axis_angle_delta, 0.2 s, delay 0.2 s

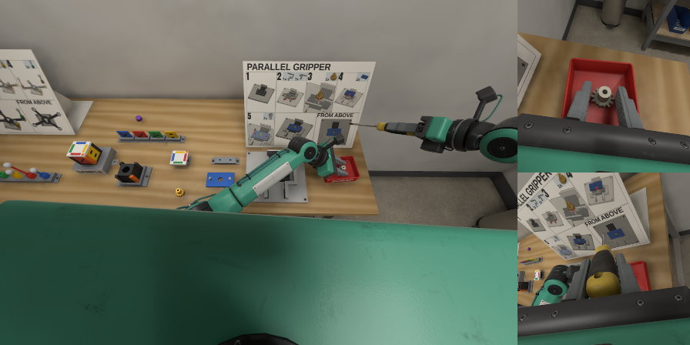R 495 -350 240, 60 51 -62, 17 -84 -52, 33. L 481 -281 28, 4 -81 -58, -100 -5 0, 34. Base. Head 4 63. Camera 117 0 677, 45 3 -89, 6 -100 0

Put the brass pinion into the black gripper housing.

right position: 0.0 0.0 0.1; rotation: -0.11 -0.99 0.01 0.1; gripper: 0.0
left position: -0.1 0.4 1.3; rotation: 0.04 -1.00 0.06 0.1
base: 0.0 0.0 0.0
head: -0.1 -0.1
